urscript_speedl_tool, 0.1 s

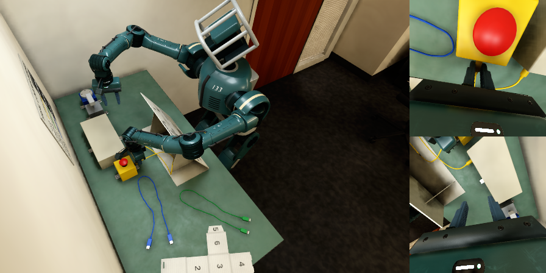R -378 800 811, 0 100 -1, -97 -1 -24, 46. L -267 1043 649, 0 100 0, -55 0 84, 13. Base. Camera 1089, 5 79 62, 100 -6 0

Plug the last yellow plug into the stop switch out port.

speedl(in_tool([0.000, 0.000, 0.000, 0.00, 0.00, 0.00]), a=5) # right
rq_move(149) # right
speedl(in_tool([0.022, 0.001, 0.000, 0.00, 0.00, 0.00]), a=5) # left
rq_move(255) # left
set_base([0.000, 0.000, 0.00])
